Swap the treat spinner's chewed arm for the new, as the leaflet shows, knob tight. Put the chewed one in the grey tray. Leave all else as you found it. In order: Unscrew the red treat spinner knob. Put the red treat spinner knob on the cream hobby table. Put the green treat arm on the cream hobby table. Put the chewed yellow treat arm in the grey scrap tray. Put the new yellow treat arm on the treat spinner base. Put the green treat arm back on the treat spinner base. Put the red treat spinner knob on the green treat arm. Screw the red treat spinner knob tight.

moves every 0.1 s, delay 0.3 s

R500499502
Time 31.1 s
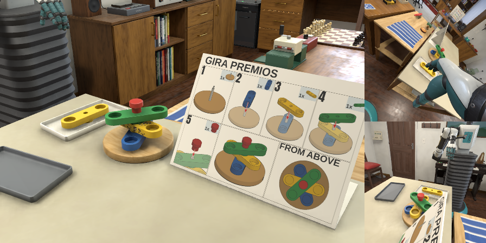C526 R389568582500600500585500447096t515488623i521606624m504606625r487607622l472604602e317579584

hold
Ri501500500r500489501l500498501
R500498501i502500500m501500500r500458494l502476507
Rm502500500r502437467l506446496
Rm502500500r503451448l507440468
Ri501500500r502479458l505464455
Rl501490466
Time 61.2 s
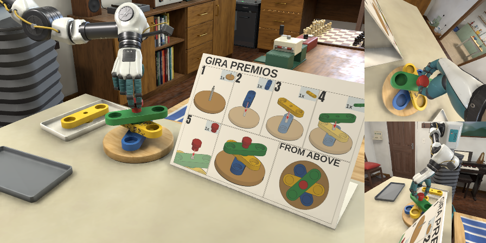C526 R468599487500600500514500401029t515525624i524568625m506569625r490540561l479540555e392561544

R499498501500442500500r500501497l500501498
R499498501500442499500
R499498501500443499500
R499498501500445500500m501490497r500501499l500501498
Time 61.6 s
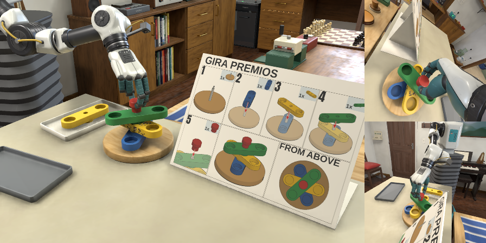C526 R468599487499600500579500438029t515525624i524569625m505569625r490541558l479540553e380571536

R500498501501447500500
R500498501501451500500
R499498501501454500500m500491497r499502499
R499498501501462499500
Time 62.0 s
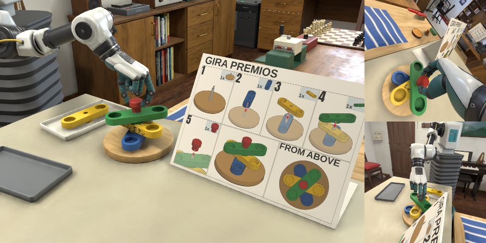C526 R468599487499600499600501509029t515524624i524568625m506569625r490542556l478542551e376567523

R499498501501476499500
R499498501501496500500t499512498i499495499m500495499
R499498501500518500500t500501500i500499500m500499500r500499500
R499498501500534500500t500498500i500502500m500502500
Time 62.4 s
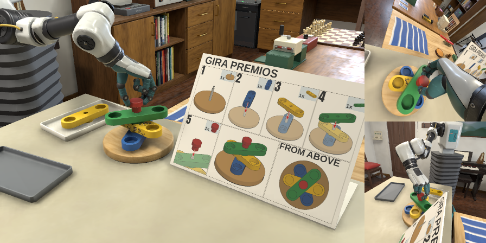C526 R468599487500600500587500550030t516524625i524568625m506568625r490543556l478542551e383554518

R499499501500543500500t500497500i500504500m500504500
R499499502501548500500t500494500i500507500m500507500r500500502l500499501
R499499502500551500500t500495500i500506500m500505500r501497503l500499503
R500498502500555500500t500498500i500503500r500499506l501498506
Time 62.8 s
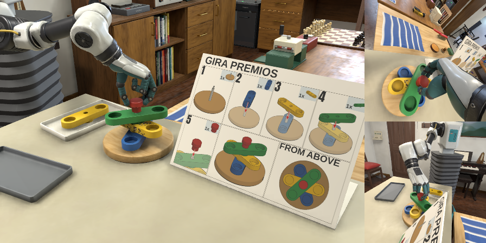C526 R468599487500600500599500514035t515521625i524571626m507571626r490542556l478542551e377564521

R500498502499557500500r500499504
R500499502499559500500l500500502
R500498501499559500500r500500502l500500502
R500498501499558500500r500500502
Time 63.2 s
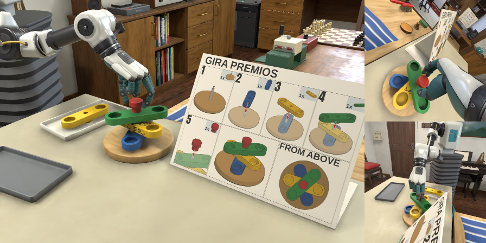C526 R468599487500600501582500443044t515517625i524576626m507576626r490540561l479539556e377571533

R499497502499554501500t500506500i500494500m500494500r500500504l501499503
R499497502499538501500
R499497501499521501500t500506500i500494500m500494500
R498498501t499505500i500494500m500499500
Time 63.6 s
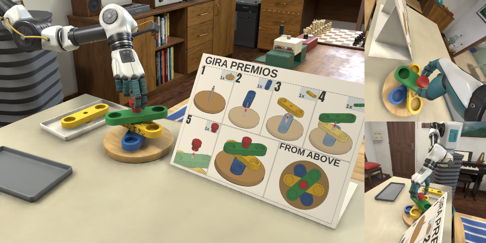C526 R468599487501600501518500402041t515519625i524574626m507575626r490540564l479539558e390564543

Rt500503499i499498499m500497499
R498498502500500500500t501511497i499495498m499494497r500500498l500501499
Rt501515496i499493498m499492497r500500497l501500497
Rt501516496i499492498m500492497r500500497l501500497
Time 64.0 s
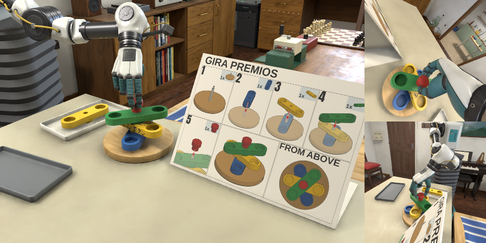C526 R468599487500600500500500400032t515523625i524569626m507571626r490540566l479539559e394559544

R499497501500492500500t501518495i498490498m500490497r500500497l501500497
R499498501500474500500t501519495r500500497
R499498501500457500500r500500497l500500498
R498498501500447500500r500500497l500500498
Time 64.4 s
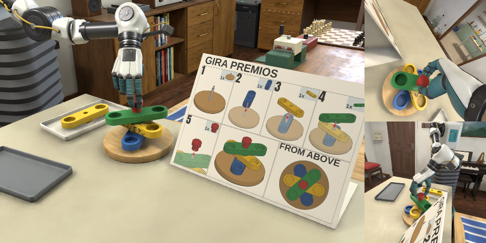C526 R468599487500600500503500400030t516525624i524569625m506570625r490540562l479539556e393560544

R498498501500443500500l500500498
R499498501500440500500i499490497r500501497l500501498
R499498501500441499500
R499498501501443499500
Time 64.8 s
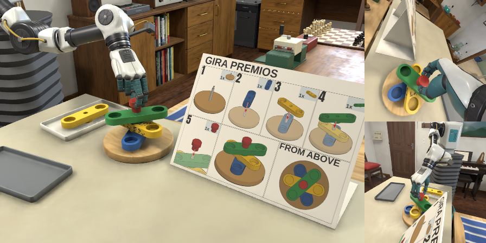C526 R468599487500600500565500424029t516525624i524569625m506570625r490540559l479539554e381571538

R500498501501445500500t500519495r499501499l500501499
R500498501501449500500
R500498501501454499500
R500498501501458499500t499520494r500502499l500501499
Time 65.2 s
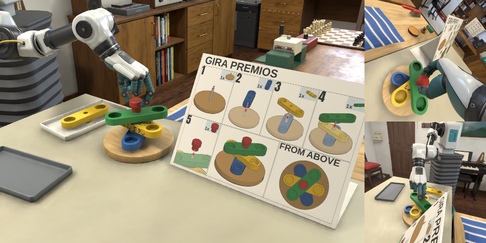C526 R468599487499600499600501494029t516525624i524568625m506569625r490541557l479540552e376568524

R500497501501470499500
Rt499515496i499493498m500494498r500501500
R500498501500509500500t500505499i500498499m500498499r500499500
R499498501500528500500t500499500i500501500m500501500l500499501
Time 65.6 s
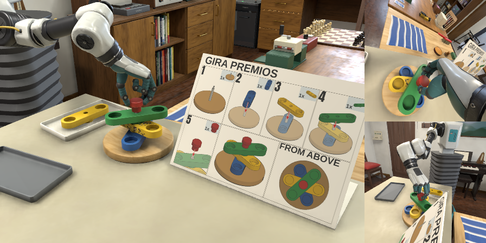C526 R468599487500600500588500548029t516524624i524568625m506569625r490543556l478542551e383555519

R499498501500540500500t500497500i500503500m500503500r500499500
R499498501500546500500t500496500i500505500m500505500
R500498502500550500500t500495500i499507500m500506500r500498503l500500503
R500498502500553499500i499504500m500504500r500499506l501499503
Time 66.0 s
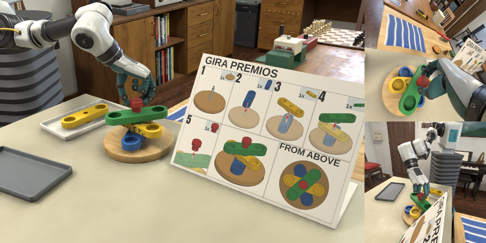C526 R468599487500600500598500521034t516522624i524570625m506571625r490542556l478541551e377563521

R500498502500556499500t499498500r500499505l502497504
R499499502500558500500t499500500l501498503
R499498501499559501500r500500502l500499503
R499498501499559501500r500500502l500500502
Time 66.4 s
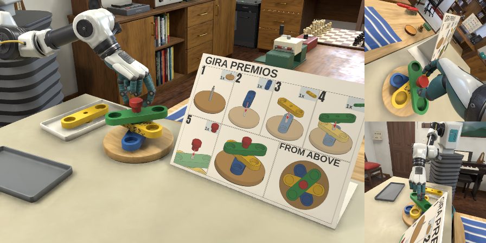C526 R468599487501600501587500451044t516517624i523576625m506576625r490540561l479539555e376571532

R500498502499557501500r500500502
R500498502499545501500t500511500i500490500m500489500r500500503l500501502
R499497502499527501500t500505499i500499500m500498499r500500502
R498497501499512500500t500503500i500498500m500497500
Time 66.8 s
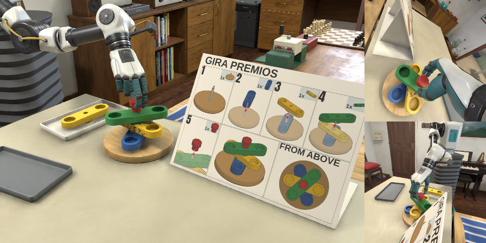C526 R468599487501600501524501403043t515518624i523576625m506576625r490540564l479538558e388565542

Rt500502499i500499500m500498499
Rt501511498i500494499m500493499r500500498l501500499
R499498501500500501500t501518496i499491499m500491498r500500497l501500497
Rt501520495i499491498m500491497r500500497
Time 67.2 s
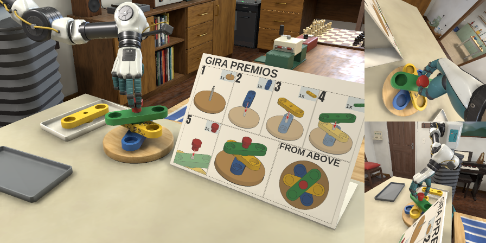C526 R468599487501600500499500400034t515523624i523571625m506571625r490540566l478539559e393559544

Ri499491498m500491497r500500497l501500497
R499498501500497500500t502520495m499490497r500500497
R499499501500481500500r500500497l500500498
R499499501500463500500r500500497l500500498
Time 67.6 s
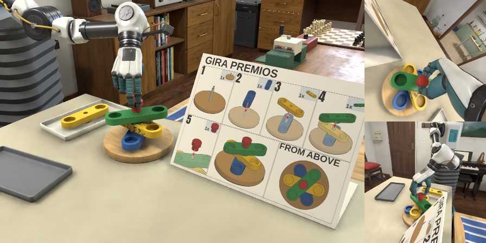C526 R468599487500600500499500400030t515525624i524569625m507569625r490540562l479539556e394559544

R499499501500450500500
R499499501500444500500t501520494r500501498l500501498
R499499501500441500500
R499499501500440500500
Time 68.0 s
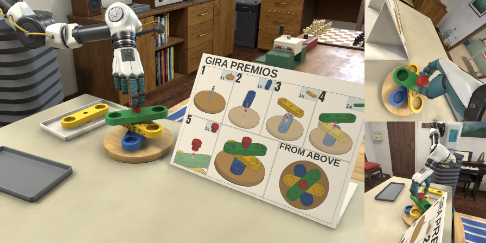C526 R468599487500600500541500409029t516525624i524569625m505569625r490540559l479539554e385568541

R500499501501442499500t500519494r499501499l500501499
R500499501501445499500
R500499501501448499500
R500498501501453500500t499520494m501492497r500501499l500501499
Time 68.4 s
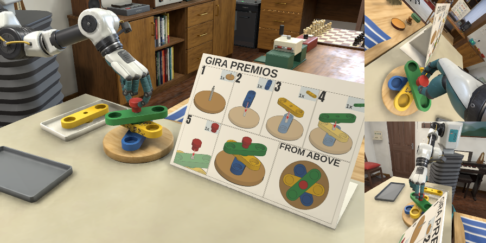C526 R468599487499600499594500467029t516525624i524569625m505569625r490541557l479541552e376570529

R500498501501456500500
R500498502501464500500
R499498502500477499500
R499498502500496500500t499511498i499496499m500496499r500501500
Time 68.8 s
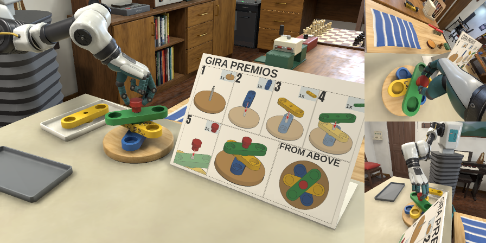C526 R468599487500600500594501533029t516524624i524569625m506568625r490542556l478542551e380559520

R499498502500518500500t500501500i500499500m500499500r499500500
R499499502500534500500t500498500i500502500m500502500r500499500
R499499502500542500500t501497500i500504500m500504500
R499499502501547500500t501496500i500506500m500506500r500500502l500499501
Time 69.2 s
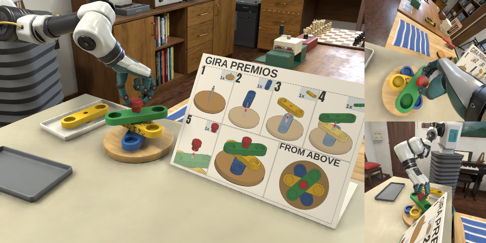C526 R468599487500600499593500536032t515522624i524569625m507569625r490542556l478542551e381557519

R499498502500552500500t500496500m500505500r500500504l500498504
R500498502500555500500r500499503l501498506
R500498502499557500500t499499500r500499506l501500504
R499499501499558500500l500500503
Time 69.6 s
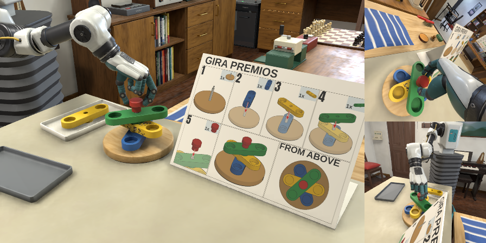C526 R468599487500600500598501480041t516519624i524575625m507575625r490541558l478541552e375569526

R499498501499559500500r500500504l500500502
R500498501499558500500r500500502
R500498502499555501500t500505500i500496500m500496500r500500502l501499502
R499497502499538501500t500502500i500498500m500498500
